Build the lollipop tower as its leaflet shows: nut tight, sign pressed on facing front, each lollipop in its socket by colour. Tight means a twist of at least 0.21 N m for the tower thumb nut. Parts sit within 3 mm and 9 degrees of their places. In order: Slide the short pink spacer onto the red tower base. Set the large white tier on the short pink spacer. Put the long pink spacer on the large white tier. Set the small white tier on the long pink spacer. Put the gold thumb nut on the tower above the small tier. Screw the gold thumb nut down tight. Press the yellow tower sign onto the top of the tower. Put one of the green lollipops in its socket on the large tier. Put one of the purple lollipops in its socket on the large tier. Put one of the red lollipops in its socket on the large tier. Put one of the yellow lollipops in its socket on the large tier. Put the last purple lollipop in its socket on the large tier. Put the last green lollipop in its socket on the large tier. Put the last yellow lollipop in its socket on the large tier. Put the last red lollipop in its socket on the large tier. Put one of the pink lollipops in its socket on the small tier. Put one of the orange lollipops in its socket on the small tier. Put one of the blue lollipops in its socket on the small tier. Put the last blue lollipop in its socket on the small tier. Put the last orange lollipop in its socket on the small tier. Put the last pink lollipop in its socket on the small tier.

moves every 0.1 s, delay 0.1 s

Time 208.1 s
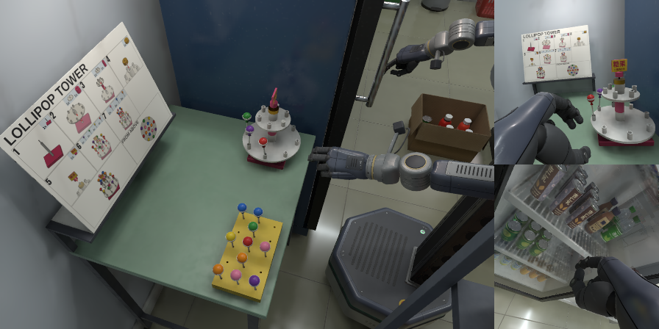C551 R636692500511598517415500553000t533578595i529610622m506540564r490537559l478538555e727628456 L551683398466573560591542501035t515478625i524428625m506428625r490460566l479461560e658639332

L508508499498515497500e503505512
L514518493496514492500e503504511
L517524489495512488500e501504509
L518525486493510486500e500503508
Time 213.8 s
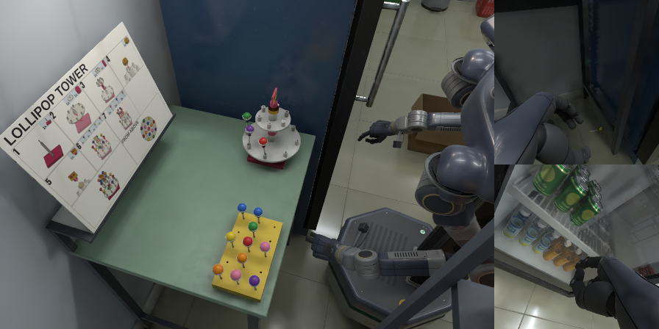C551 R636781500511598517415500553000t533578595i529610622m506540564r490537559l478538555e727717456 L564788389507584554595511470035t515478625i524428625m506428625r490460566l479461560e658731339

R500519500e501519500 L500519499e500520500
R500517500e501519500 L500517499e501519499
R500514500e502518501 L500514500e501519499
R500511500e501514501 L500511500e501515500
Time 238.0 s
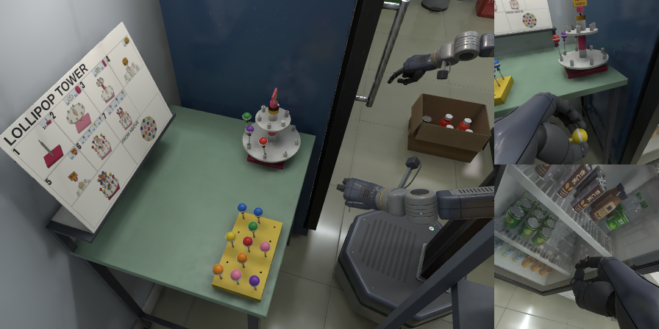C551 R647704504511598517415500553000t533578595i529610622m506540564r490537559l478538555e738639461 L576711392507584554595511471016t515471624i524440625m506439626r490457556l478458551e670653342

L487495501501499500500
L473492502501498500500
R499499500 L464493503501498499500t501486496
L460495502502497499500
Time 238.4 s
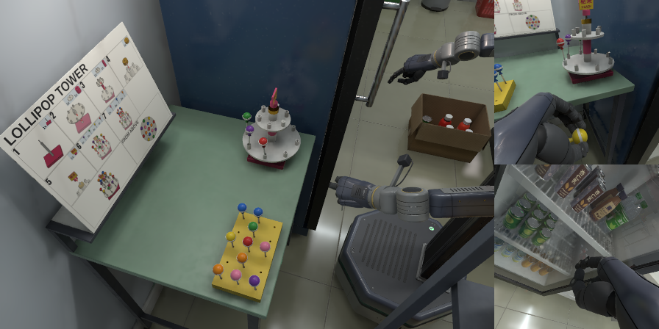C551 R647704504511598517415500553000t533578595i529610622m506540564r490537559l478538555e738639461 L566708392506583555596511473016t515471624i524440625m506439626r490457556l478458551e663660345

L459497501502497500500
L459499501501497500500
L459500501501497500500
L459500500501497500500
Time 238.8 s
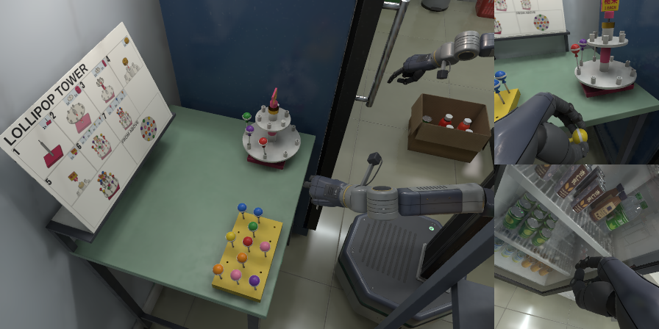C551 R647704504511598517415500553000t533578595i529610622m506540564r490537559l478538555e738639461 L547708393504582558597511478016t515471624i524440625m506439626r490457556l478458551e647669355

L459500500501497500500
L459501500502497500500
L460502500502497500500
L461502500502497499500t502485496
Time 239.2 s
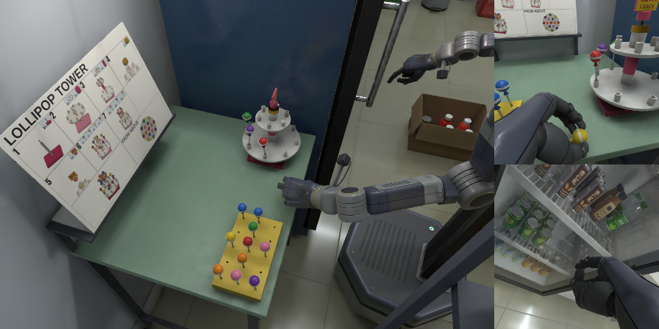C551 R646704504511598517415500553000t533578595i529610622m506540564r490537559l478538555e738639461 L529709393502580560598511482016t515471624i524440625m506439626r490457556l478458551e628673371

L467504500501497499500
L476506500501497500500
L488508500
L497508499
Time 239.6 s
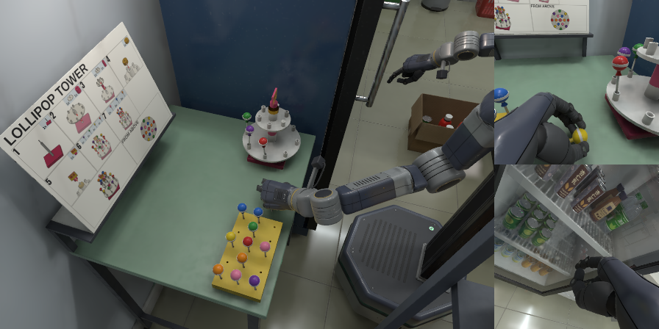C551 R646704504511598517415500553000t533578595i529610622m506540564r490537559l478538555e738639461 L518711394501578562598510486016t516471624i524440625m506439625r490457556l478458551e616672378

L501507499
L501505499500499501500
hold
L501502500t500486496m500508496
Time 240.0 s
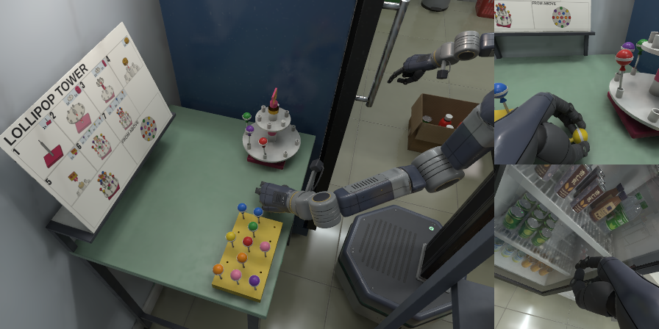C551 R647704504511598517415500553000t533578595i529610622m506540564r490537559l478538555e738639461 L518713394500578562598511487016t517471624i524440625m506439625r490457556l478458551e616672378

hold
hold
L501501500t499493498i499502499m500504498
L501500500t499500500i499500500m500500501
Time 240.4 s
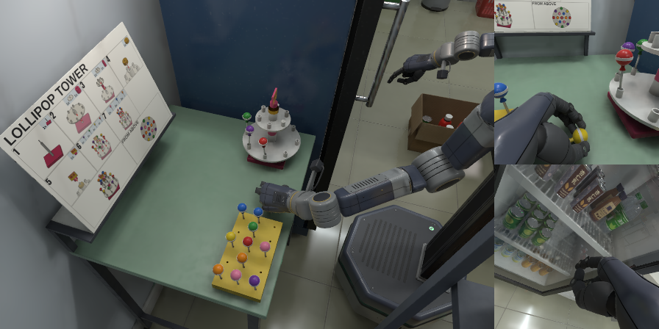C551 R647704504511598517415500553000t533578595i529610622m506540564r490537559l478538555e738639461 L518713394500578562598511487016t517471624i524440625m507439625r490457556l478458551e616672378

Lt500501500i500499500m500499500
L501500500t500503500i500497500m500498500
L501499500t500503500i500496500m500496500
L501497499t500507500i500491500m500491500r500501502l500501501
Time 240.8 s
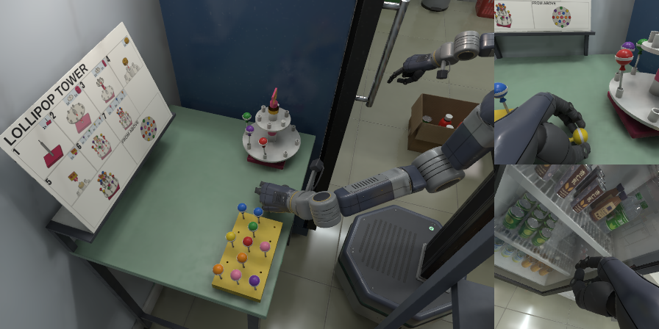C551 R646704504511598517415500553000t533578595i529610622m506540564r490537559l478538555e738639461 L518713394500578562599511487023t516474625i524437625m507436625r490457556l478458551e616672378

L501494499t499504500r500501504l501503503
L501491500l501502505
L501484501497501500500r500501506
L500478500491501501500l500500502
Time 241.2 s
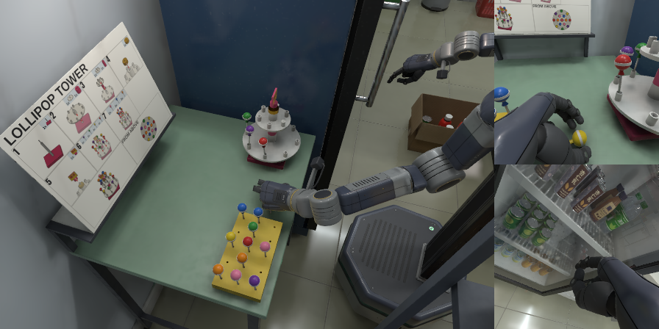C551 R646704504511598517415500553000t533578595i529610622m506540564r490537559l478538555e738639461 L518709394500580561598511486034t516478625i524429625m507428625r490459561l479461555e617672378

L500481500483502504500i499500500r500501505l500500502
L501487500475504506500r500500502
L500492501472504507500r500500502l500500502
L500496502472504508500
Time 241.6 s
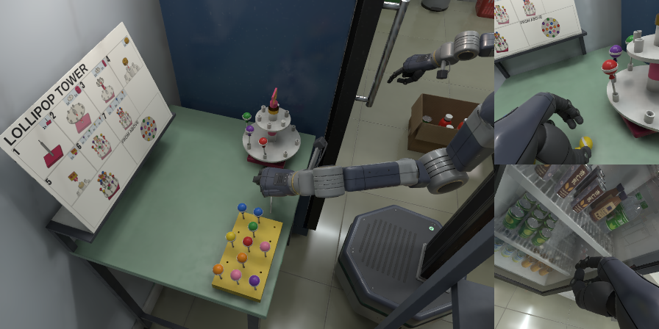C551 R647704504511598517415500553000t533578595i529610622m506540564r490537559l478538555e738639461 L517704393495595530597512477034t515478625i523429625m507428625r490459565l478461557e620672377

L501499502473504509500l500500502
L502501502474503509500
L502501502474503510500
L502502503473503511500
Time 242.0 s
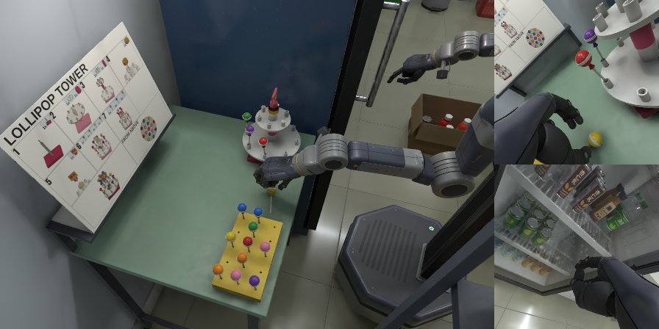C551 R646704504511598517415500553000t533578595i529610622m506540564r490537559l478538555e738639461 L517704392482598491593514467034t515478625i523429625m507428625r490459566l478461559e625673374

L503504504473503512500
L503505504473503513500
L503506505474503514500
L504506505475503514500
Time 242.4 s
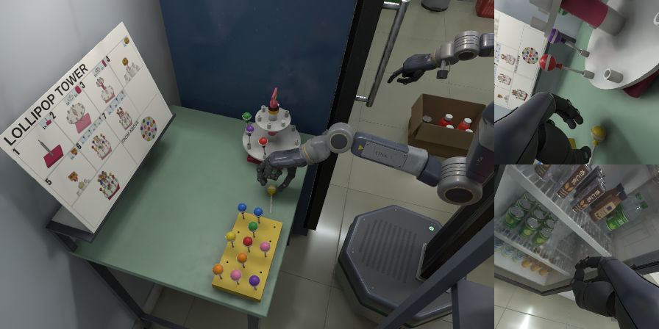C551 R647704504511598517415500553000t533578595i529610622m506540564r490537559l478538555e738639461 L518706393464581455589516457034t515478625i523429625m507428625r490459566l478461559e628673369

L503507504480502512500
L502506503486501509500
L501503501492501504500
hold
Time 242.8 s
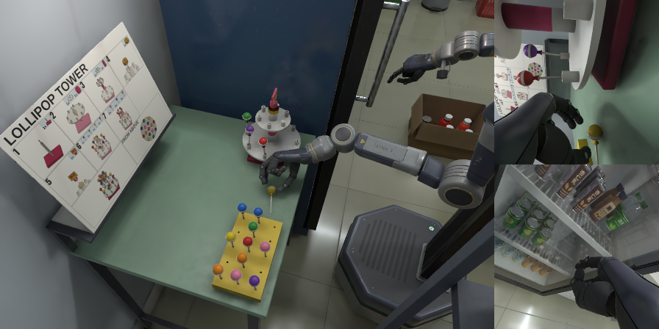C551 R647704504511598517415500553000t533578595i529610622m506540564r490537559l478538555e738639461 L518708395453564439586517451034t515478625i523429625m507428625r490459566l478461559e629673368

hold
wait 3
L501499498
hold
hold
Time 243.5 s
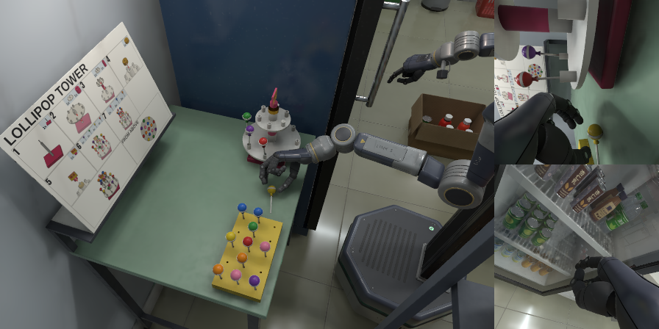C551 R647704504511598517415500553000t533578595i529610622m506540564r490537559l478538555e738639461 L518707394453563439586516451034t515478625i523429625m507428625r490459566l478461559e629673368

hold
L500508501500500501500
L499516502501500502500
L500514501
L501509499
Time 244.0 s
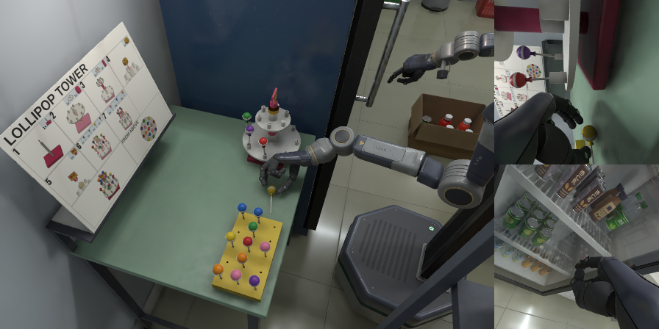C551 R647704504511598517415500553000t533578595i529610622m506540564r490537559l478538555e738639461 L518712395452563439585518451034t515478625i523429625m507428625r490459566l478461559e629673368

L501505499
L500502499
hold
hold
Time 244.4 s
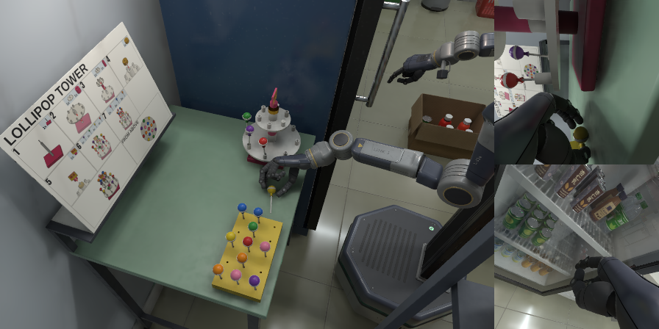C551 R647704504511598517415500553000t533578595i529610622m506540564r490537559l478538555e738639461 L518714395452563439585518451034t515478625i523429625m507428625r490459566l478461559e628673369

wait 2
Lt501491500i500508500m500509500
Lt501497499i500501500m500502499
Lt501491498i500503499m500504498r500500498l501500499
Lt501487497i499506499m499506498r500500497l501500497
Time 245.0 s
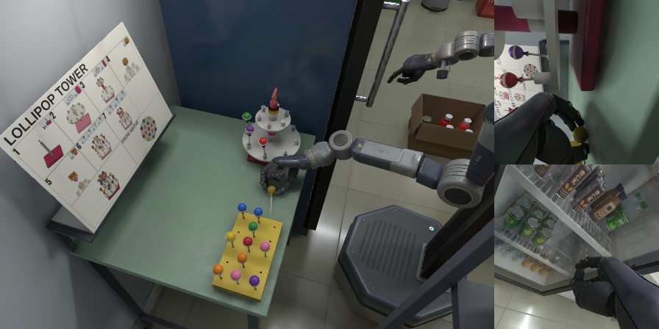C551 R647704504511598517415500553000t533578595i529610622m506540564r490537559l478538555e738639461 L518714395452563439585518451025t515472624i523432625m507433624r490459566l478461559e628673369

Lt501484496i499508498m499508498
Lt501491498i500506499m500505499r500500497l501500497
Li500507498r500500497
Lt501491497l500499498
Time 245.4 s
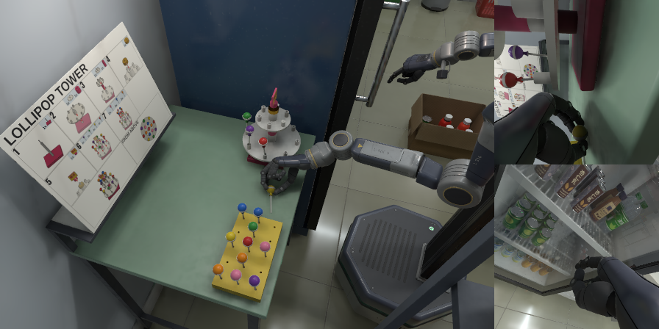C551 R647704504511598517415500553000t533578595i529610622m506540564r490537559l478538555e738639461 L518714395452563439585518451017t515468623i524435625m506436624r490460562l479461555e628673369

Lt501490497m500504499r500500497l500500498
Ll500500498
Lr500500497l500499498
hold
L501498500
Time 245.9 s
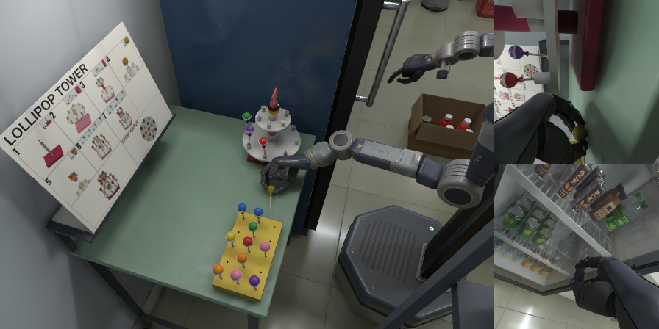C551 R647704504511598517415500553000t533578595i529610622m506540564r490537559l478538555e738639461 L518714395452563439585518451017t515468623i524435625m506437624r491460558l479460553e628673369

L501495500t501489497i498507498r499499499l500499499
L501491500
L500486499
L499477498504497499500t502489497r500499499
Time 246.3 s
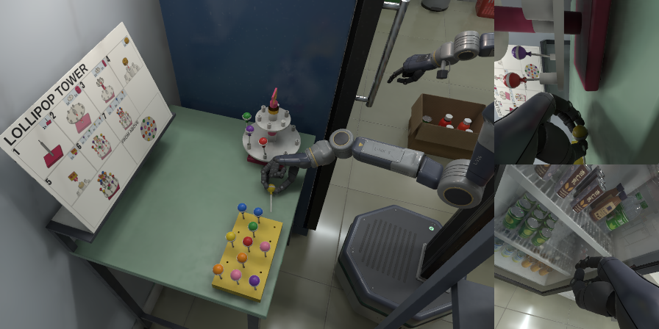C551 R647704504511598517415500553000t533578595i529610622m506540564r490537559l478538555e738639461 L518710395452563439585518451017t515467623i524435625m506437624r490459557l478458551e629673368

L498466497511491497500
L499460499518488495500
L500459501521487495500m500505499r500499499
L501462503522486497500t501488496i499508498e492498519
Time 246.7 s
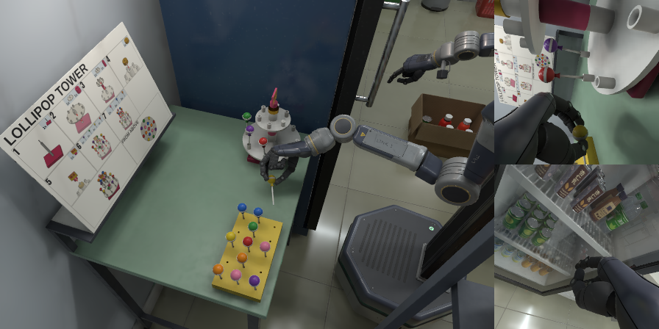C551 R647704504511598517415500553000t533578595i529610622m506540564r490537559l478538555e738639461 L518697395463577448592522467017t516467623i524435625m506437624r490458556l478458551e626673373

L503466505523486499500m500505498e493498518
L505471508523487501500
L506475509522487502500
L507478511522487504500
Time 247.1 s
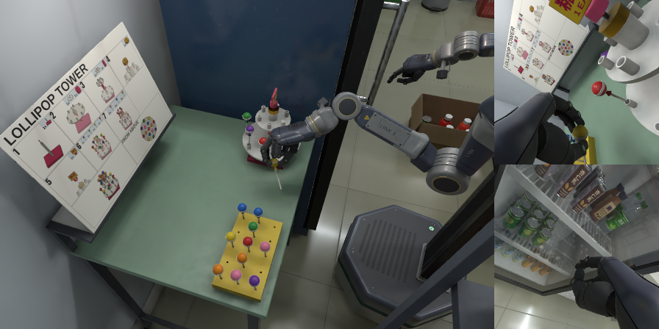C551 R646704504511598517415500553000t533578595i529610622m506540564r490537559l478538555e738639461 L519683399472592471596528495016t516467623i524435625m506437624r490457556l478458551e623672379

L508481512521487506500
L509485513521488507500
L510489514520489508500
L511491515519489510500
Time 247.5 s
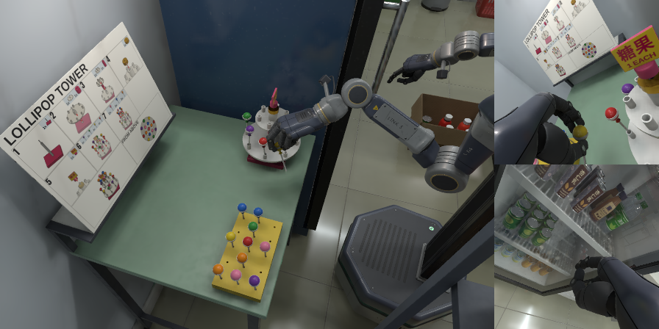C551 R646704504511598517415500553000t533578595i529610622m506540564r490537559l478538555e738639461 L523676406466594496591534524016t516467623i524435625m506437624r490457556l478458551e625672377

L512494515519489511500
L512497516518489513500
L511500517517490514500
L510503514515491513500
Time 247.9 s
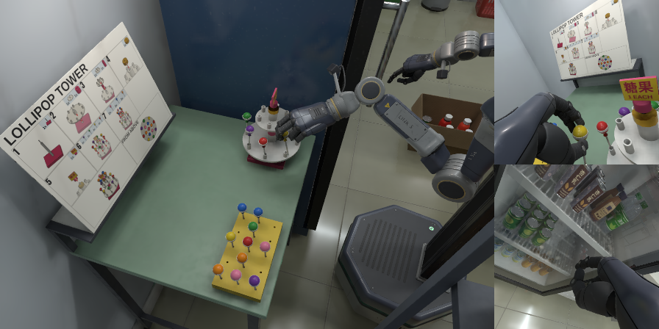C551 R647704504511598517415500553000t533578595i529610622m506540564r490537559l478538555e738639461 L527673414448584514578540548016t516467623i524435625m506437624r490457556l478458551e628673370

L508505510511493512500
L505505506507495508500
L502502502504498503500
hold
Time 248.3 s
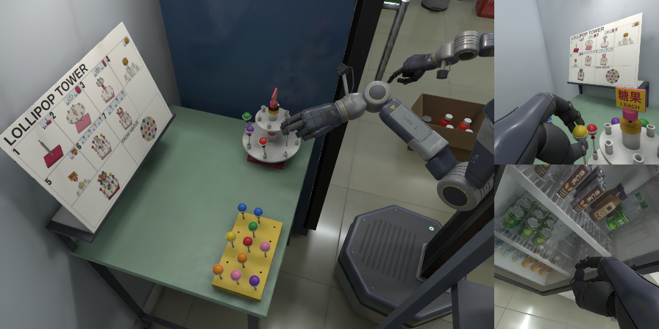C551 R647704504511598517415500553000t533578595i529610622m506540564r490537559l478538555e738639461 L529675418435573520567543561016t516467623i524435625m506437624r490457556l478458551e629673366

L500500499500500500500
hold
hold
L501501499
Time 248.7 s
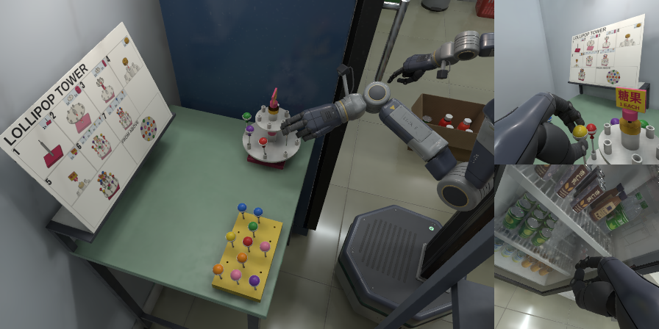C551 R647704504511598517415500553000t533578595i529610622m506540564r490537559l478538555e738639461 L529675418435573521567543561016t516467623i524435625m506437624r490457556l478458551e629673366

L501503498
L501505498
L501505498
L502505498
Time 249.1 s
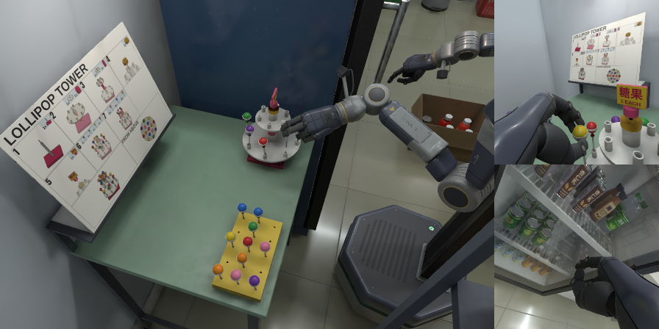C551 R647704504511598517415500553000t533578595i529610622m506540564r490537559l478538555e738639461 L529677418435573521567543561016t516467623i524435625m506437624r490457556l478458551e629673365

L502505499
L501505499
L500505499
L500505499
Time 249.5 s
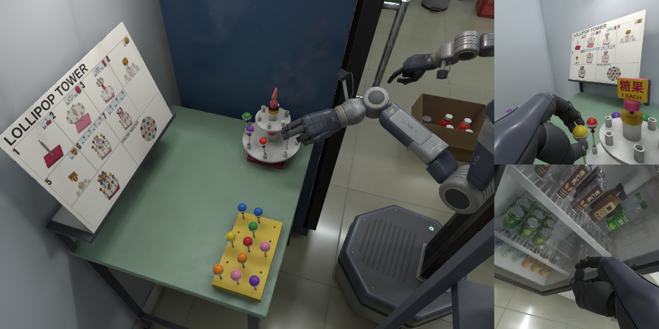C551 R647704504511598517415500553000t533578595i529610622m506540564r490537559l478538555e738639461 L530679418435573521567543561016t516467623i524435625m506437624r490457556l478458551e630673364

L501505499
L500505499
L499505499
L499505498
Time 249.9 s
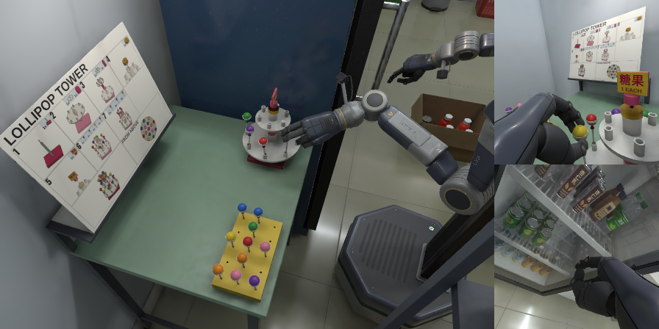C551 R647704504511598517415500553000t533578595i529610622m506540564r490537559l478538555e738639461 L529682418435573521567543561016t516467623i524435625m506437624r490457556l478458551e630673364

L500505498
L500505499
L501505500
L501505500
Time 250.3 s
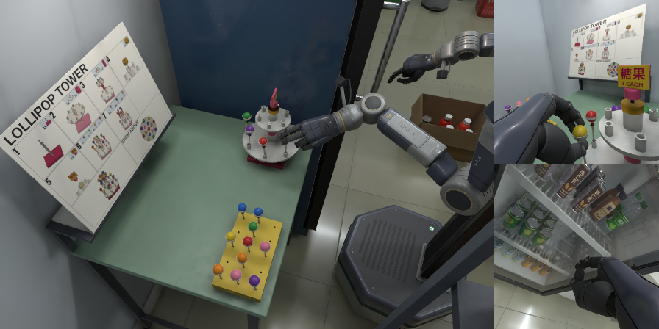C551 R647704504511598517415500553000t533578595i529610622m506540564r490537559l478538555e738639461 L529684418435573521567543561016t516467623i524435625m506437624r490457556l478458551e630673363

L501505499
L501505499
hold
hold
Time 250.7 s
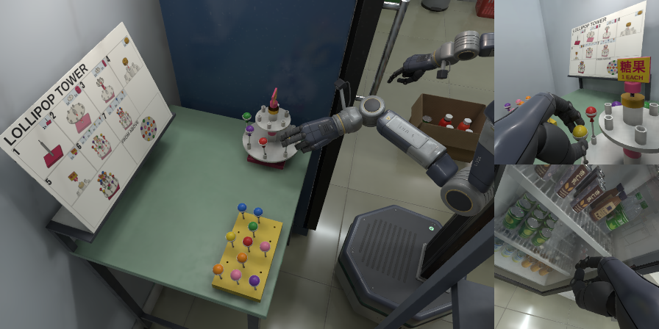C551 R647704504511598517415500553000t533578595i529610622m506540564r490537559l478538555e738639461 L529686418435573521567543561016t516467623i524435625m506437624r490457556l478458551e630673363

L500500499t502490497i499507498m500504498
Lt501496499i499503499m500502499
Lt500501500i500499500m500499500
Lt499502500i500498500m500498500
Lt500503500i500497500m500497500
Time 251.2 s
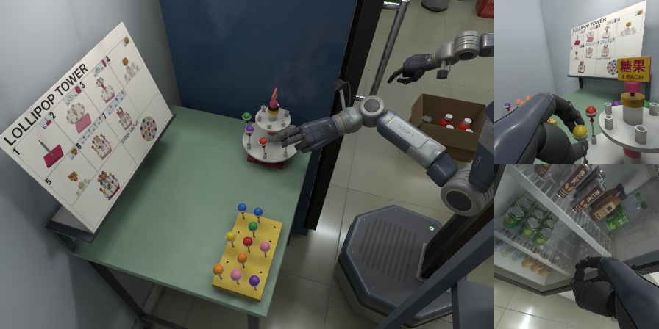C551 R647704504511598517415500553000t533578595i529610622m506540564r490537559l478538555e738639461 L529686417435573521567543561019t516469624i524433625m506436624r490457556l478458551e630673363

Lt500504500i500496500m500496500
Lt500506500i500496500m500495500r500502503l500501503
L501499500t499505501i500498500m500496501r500502506
Lt499504501m500497501r500502506l501503504
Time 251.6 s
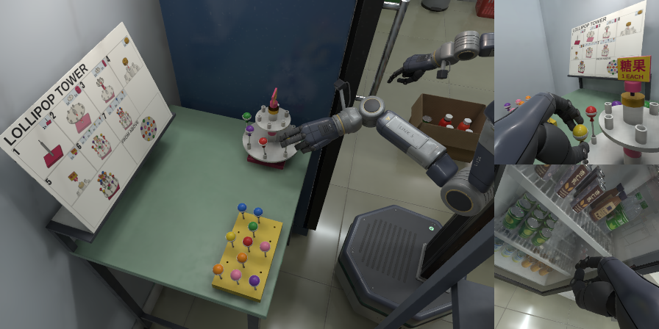C551 R647704504511598517415500553000t533578595i529610622m506540564r490537559l478538555e738639461 L529686417435573521567543561029t516474624i524429625m506431624r490459558l478459553e630673363

Lr500500502l501501504
L500498500t500501500r500500502l500501504
L501496500r500500502
L503493501l500500502
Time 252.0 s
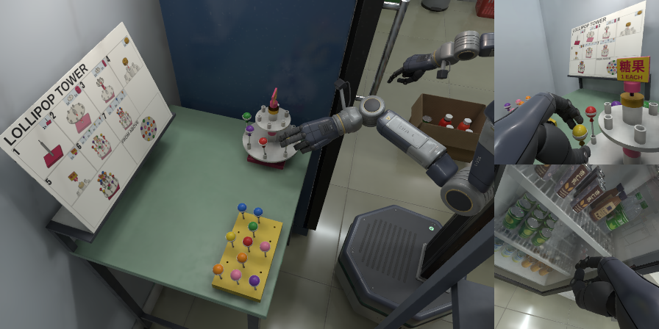C551 R647704504511598517415500553000t533578595i529610622m506540564r490537559l478538555e738639461 L529686418435573521567543561033t515477624i524429625m506429625r490460563l478461558e630673363

L505488503r500500502
L505484502499500499500r500500502
L502483491497503496500r500500502
L498485476494507493500
